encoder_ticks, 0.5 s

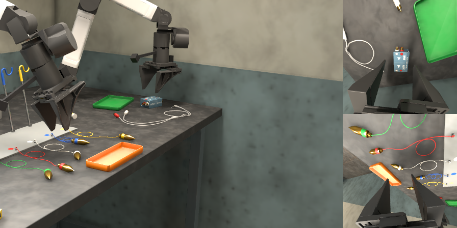R joints 23 3 113 38 81 -50, 400 -165 82, 35 32 -88, -92 31 -25, 56. L joints -30 17 97 66 90 36, 341 435 70, 0 0 -100, -92 40 0, 70. Camera 1088 -1066 413, -39 89 -25, 91 41 6
2306,2081,3333,2476,2968,1481,56,1702,2240,3148,2800,3073,2456,70

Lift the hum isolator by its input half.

2440,2076,3403,2268,2931,1214,56,1662,2231,3175,2788,3073,2494,70
